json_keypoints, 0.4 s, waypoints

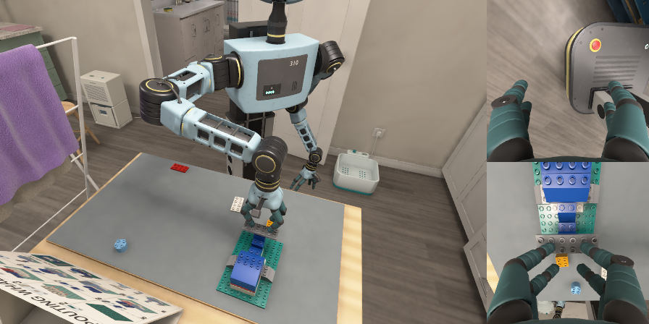R 491 -262 932, 1 0 -100, -72 -70 0, 35, tips 19 -26 131, 19 25 131, -19 22 130, -19 -21 130. L 59 268 468, 0 -18 -98, 0 -98 18, 112, tips 19 66 131, 19 -66 131, -19 -66 131, -19 66 131. Base. Camera 876 -520 1499, -70 35 -62, 43 90 3
{"right": {"points": [490.1, -262.4, 1051.9, 510.5, -243.0, 932.0, 471.2, -281.4, 931.7], "thumb": [18.5, -25.9, 131.0], "index": [18.6, 25.2, 130.7], "middle": [-18.6, 21.6, 130.1], "ring": [-18.6, -21.5, 130.3]}, "left": {"points": [59.4, 288.9, 586.2, 59.3, 203.1, 479.6, 59.0, 332.7, 456.5], "thumb": [18.6, 66.1, 131.1], "index": [18.6, -66.1, 131.1], "middle": [-18.6, -66.1, 131.1], "ring": [-18.6, 66.1, 131.1]}, "base": [0.0, 0.0, 0.000]}

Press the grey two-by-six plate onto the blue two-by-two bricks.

{"right": {"points": [488.8, -260.0, 1051.2, 503.9, -245.9, 931.3, 475.3, -273.9, 931.1], "thumb": [18.5, -23.7, 130.7], "index": [18.6, 21.3, 129.9], "middle": [-18.6, 22.0, 130.2], "ring": [-18.6, -21.8, 130.4]}, "left": {"points": [59.3, 289.2, 586.1, 59.2, 203.2, 479.6, 58.9, 332.9, 456.4], "index": [18.6, -66.1, 131.0], "middle": [-18.6, -66.1, 131.0], "ring": [-18.6, 66.1, 131.0]}}
